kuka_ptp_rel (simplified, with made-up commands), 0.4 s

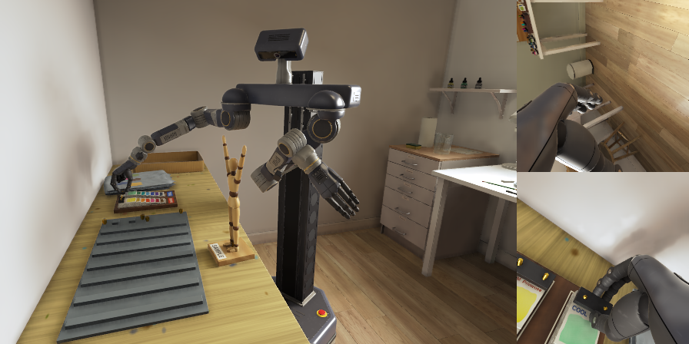R joints 99 84 -111 78 74 -31 25, 402 -623 58, 4 2 -100, 83 -55 3, 17, tips 15 31 124, 24 63 125, 6 63 125, -10 43 56, -22 42 51. L joints -69 46 81 135 -95 -93 -35, 199 341 186, -70 29 -65, -58 -76 29, 96, tips 15 12 123, 21 -106 124, 4 -106 125, -13 -107 122, -28 -104 102. Torso joints 515. Base. Camera 1054 718 533, -74 -61 -27, -64 77 1

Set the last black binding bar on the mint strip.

R: PTP_REL {A1 -0.19, A2 -0.72, A3 -0.30, A4 -0.41, A5 -0.75, A6 0.40, A7 0.27}
R: GRIP(2.3)
L: PTP_REL {A1 -0.02, A2 0.01, A3 -0.04, A4 -0.05, A5 -0.06, A6 -0.02, A7 0.05}
